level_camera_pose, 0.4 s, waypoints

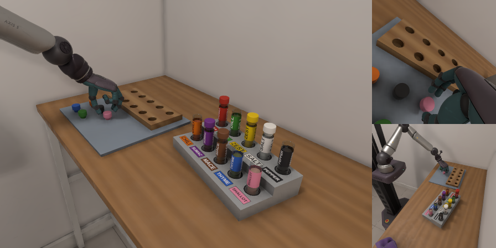R -256 387 800, 0 100 0, 83 0 55, 35, tips 15 22 125, 24 72 125, 6 73 125, -10 40 66, -22 39 59. Base. Camera 435, 1 48 88, 100 -2 0
R436597450500600500583500555035t500500500i500500500m500500500r500500500l500500500 B500500500

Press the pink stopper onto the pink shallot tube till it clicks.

R436600450500600500583500555022t500507500i500492500m500492501l500500499
